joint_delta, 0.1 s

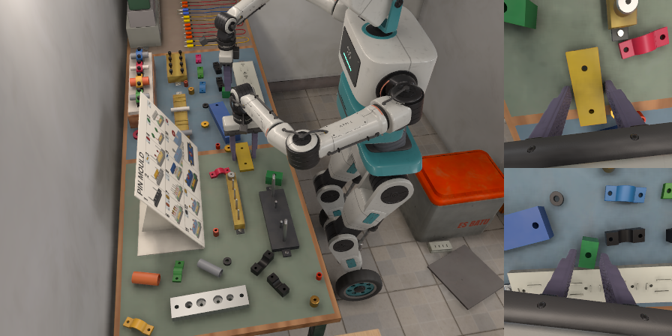R joints 102 46 -113 89 -81 77 -133, 512 -280 58, 0 0 -100, -12 -99 0, 40. L joints 80 21 -88 88 80 -87 -19, 479 68 12, 0 0 -100, 100 9 0, 58. Torso joints 366. Base. Camera 550 1162 1110, -6 -68 -73, -100 9 0

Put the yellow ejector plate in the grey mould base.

L501498498499499497501460
